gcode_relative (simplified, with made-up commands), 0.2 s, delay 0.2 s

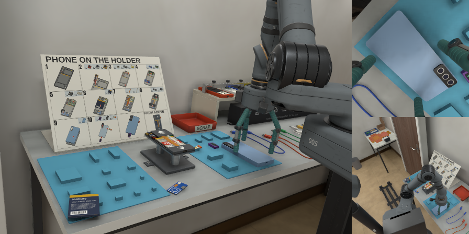R 90 -334 24, 0 -1 -100, 96 29 0, 117. Base. Camera 647 439 390, -34 -89 -30, -94 32 10

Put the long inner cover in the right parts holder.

G91 G1 X40.6 Y8.2 Z10.9 A-0.1 B0.1 C13.2 S77.0
